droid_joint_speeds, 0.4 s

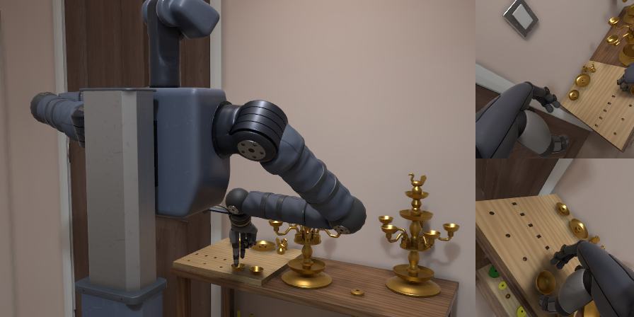R joints 46 28 -86 117 13 -79 71, 410 -5 60, 0 0 -100, 95 32 0, 55, tips 15 12 124, 23 82 125, 7 82 125, -10 40 66, -22 39 59. L joints 111 71 -98 127 -95 62 -151, 460 220 343, 0 0 -100, -86 50 0, 47, tips 15 -16 124, 24 -78 126, 7 -77 125, -10 -40 66, -22 -39 59. Torso joints 726. Base. Camera -876 -654 529, 89 45 -12, 45 -89 0

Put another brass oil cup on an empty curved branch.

[-0.07, -0.01, -0.03, -0.10, -0.08, 0.10, 0.01, 0.43, 0.000, 0.000, 0.000, 0.000, 0.000, 0.000, 0.000, 0.000, 0.000, 0.000, 0.000, 0.000, 0.000, 0.000, 0.000, 0.00, 0.00, 0.00, 0.00, 0.00, 0.00, 0.00, 0.51, 0.000, 0.000, 0.000, 0.000, 0.000, 0.000, 0.000, 0.000, 0.000, 0.000, 0.000, 0.000, 0.000, 0.000, 0.000, 0.000, 0.000, 0.000, 0.000]
